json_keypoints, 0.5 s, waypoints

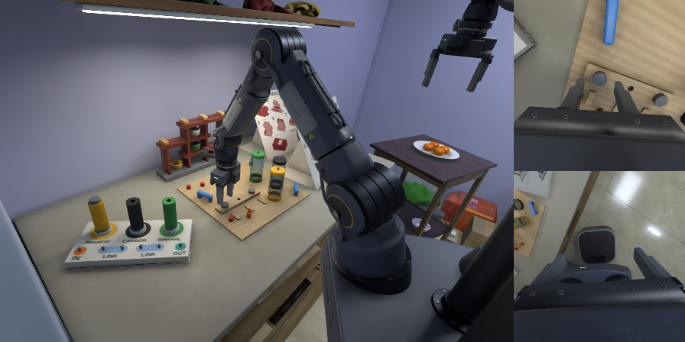R 441 -64 486, 0 0 -100, 0 -100 0, 110. L 348 534 61, 0 0 -100, 94 -34 0, 48. Base. Camera -374 374 603, 86 7 -50, 13 -99 8
{"right": {"points": [440.8, -63.9, 605.7, 440.6, 1.0, 485.6, 440.6, -129.0, 485.8]}, "left": {"points": [348.5, 533.2, 180.7, 380.4, 522.1, 60.6, 316.2, 545.4, 60.9]}, "base": [0.0, 0.0, 0.000]}

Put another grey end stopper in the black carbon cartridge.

{"right": {"points": [440.9, -63.8, 605.6, 440.8, 1.2, 485.6, 440.8, -128.8, 485.6]}, "left": {"points": [349.1, 534.8, 158.4, 381.3, 522.2, 38.5, 317.2, 545.5, 38.2]}}
